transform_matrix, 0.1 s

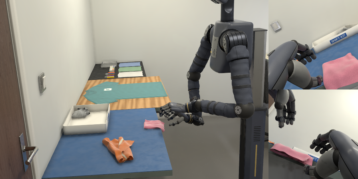R 377 -108 4, 87 39 -29, 31 0 95, 44, tips 15 18 124, 21 76 126, 4 77 126, -12 77 122, -28 79 109. L 411 16 81, 63 -24 -74, -76 -1 -65, 44, tips 15 -17 124, 21 -76 125, 4 -77 125, -13 -77 122, -28 -79 109. Base. Camera 556 1844 748, 2 -97 -26, -100 0 -6
right matrix: -0.374 0.310 0.874 0.377 0.920 0.005 0.392 -0.108 0.117 0.951 -0.287 0.004; gripper: 0.044; thumb: 0.015 0.018 0.124; index: 0.021 0.076 0.126; middle: 0.004 0.077 0.126; ring: -0.012 0.077 0.122; little: -0.028 0.079 0.109
left matrix: -0.151 -0.761 0.631 0.411 -0.971 -0.007 -0.241 0.016 0.187 -0.649 -0.737 0.081; gripper: 0.044; thumb: 0.015 -0.017 0.124; index: 0.021 -0.076 0.125; middle: 0.004 -0.077 0.125; ring: -0.013 -0.077 0.122; little: -0.028 -0.079 0.109
base: 0.000 0.000 0.000

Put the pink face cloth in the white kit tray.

right matrix: -0.390 0.311 0.867 0.379 0.913 0.010 0.408 -0.109 0.118 0.950 -0.288 0.004; middle: 0.004 0.076 0.126
left matrix: -0.221 -0.661 0.717 0.398 -0.955 -0.001 -0.296 0.017 0.196 -0.751 -0.631 0.068; index: 0.021 -0.077 0.125
